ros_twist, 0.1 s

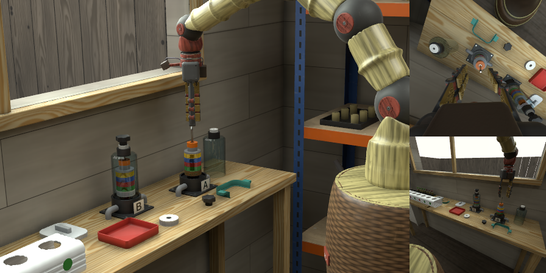R 540 -524 234, 0 -1 -100, 2 100 -1, 54. Base. Camera 465 1496 695, 2 -97 -25, -100 -1 -2

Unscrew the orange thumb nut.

twist: {linear: {x: -0.004, y: 0.009, z: -0.180}, angular: {x: 0.02, y: -0.04, z: -0.94}}
gripper: {position: 0.054}
cmd_vel: {linear: {x: 0.000, y: 0.000}, angular: {z: 0.00}}
